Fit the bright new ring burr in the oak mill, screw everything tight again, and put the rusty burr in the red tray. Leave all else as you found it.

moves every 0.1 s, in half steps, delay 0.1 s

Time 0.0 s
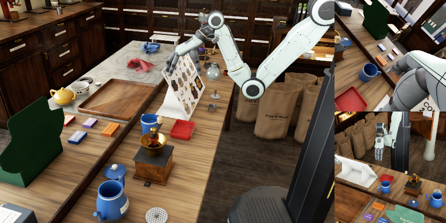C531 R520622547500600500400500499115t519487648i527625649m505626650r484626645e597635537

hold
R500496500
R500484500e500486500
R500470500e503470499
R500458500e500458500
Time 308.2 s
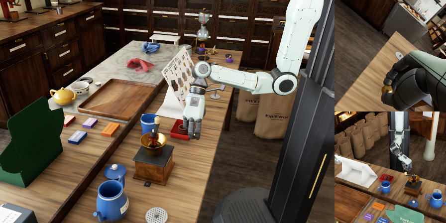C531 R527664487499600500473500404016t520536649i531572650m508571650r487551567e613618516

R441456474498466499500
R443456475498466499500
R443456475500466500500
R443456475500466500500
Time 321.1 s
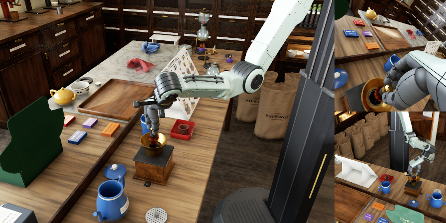C531 R486645468498600500474500597017t519537649i531573650m508574650r487552568e572600485

Rt502509498i499496499m500497499
Rt500501500i500499500m500499500
Rt500499500i500501500m500501500
R499502502501492498500
R499502502501464498500t500500499i500501500m500502500
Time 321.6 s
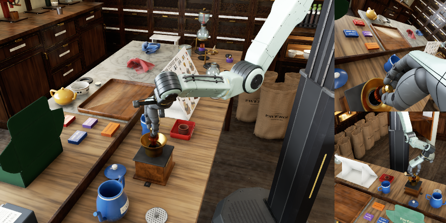C531 R486645468499600500469500595021t518535649i531574650m508575650r487552568e572600485

R500500500501434498500t500500499i500502500
R502500501500420500500t500497500i500505500m500505500
R503500502500416500500t500495500i500506500m500506500r500498505
R502500501500416500500t501495500i500505500r500497508
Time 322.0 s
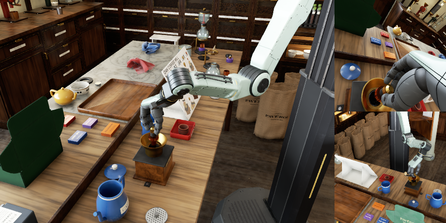C531 R486645468500600500426500567027t518532649i531578650m508579650r487551569e584609494

R500500500500418500500t501498500m500502500r500497508
R500502500501424503500r500499507
R500502500499428502500t500501500
R502500501500430500500r500500503
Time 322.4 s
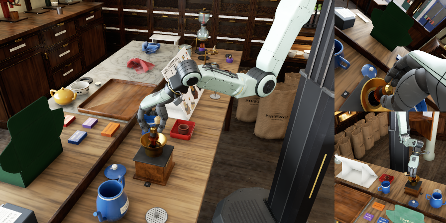C531 R486645468500600500401500515032t519530649i531581650m508581650r487548578e592613502

R499500502500432500500
R499502502500434500500
R500500500498434499500
R500500500498434499500
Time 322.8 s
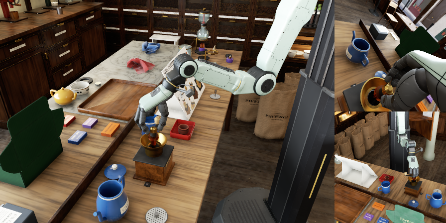C531 R486645468500600501406500465031t519531649i531581650m508581650r487548579e591614507

R500500500500434500500
R500502500500432500500
R500500500498430499500
R500500500498428499500
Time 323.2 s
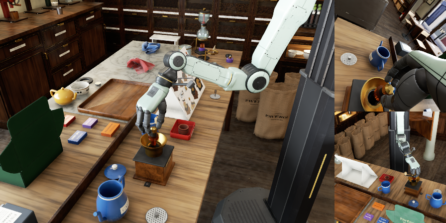C531 R486645468499600500442499419031t519531649i531581650m508581650r487548579e584611509

R497500501499424497500
R499500502501420498500
R500498500501418498500
R500500500501416498500
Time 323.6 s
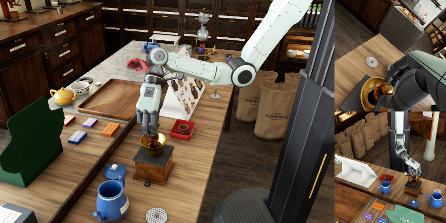C531 R486645468499600500490500400031t519531649i531581650m508581650r487548579e569604509

R500498500501414498500
R500498500501414498500
R500498500501418498500
R501498498501432498500
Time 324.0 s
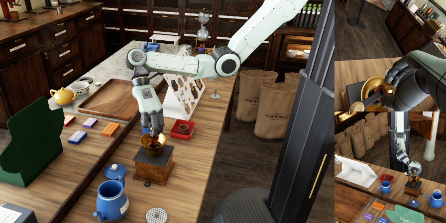C531 R486645468499600500552500415031t519531649i531581650m508581650r487548579e551590505

R501498498501462498500
hold
hold
hold
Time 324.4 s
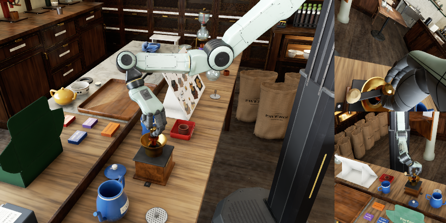C531 R486645468499600500566500425031t519531649i531581650m508581650r487548579e547586503

Rt500503500i500497500m500497500
R500500500500502500500t500505500i500495500m500495500
Ri500495500m500495500
R500500500t500504500i500495500m500495500
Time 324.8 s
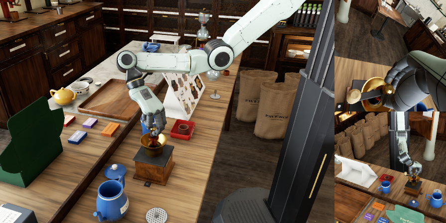C531 R486645468499600500565500424023t519534649i531577650m508577650r487548579e547586503

Rt500504500i500495500m500495500
R500500500500502500500t500499500i500494500m500495500
Rt500502499i500498499m500499499
Rt501509498i499497498m500497498r500500498
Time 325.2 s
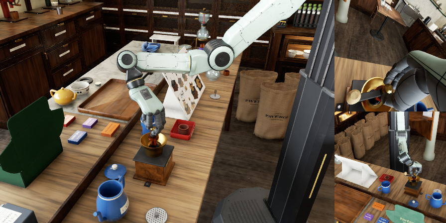C531 R486645468499600500564500423020t519534649i531573651m508574650r487548579e547586503

Rt502516496i498495498m500495497r500500496
R499500502500506500500t502516496i498494498m500494498
R500500500500536500500i499492498m500493498r500500496
R501500498500566500500t501514496r500500497
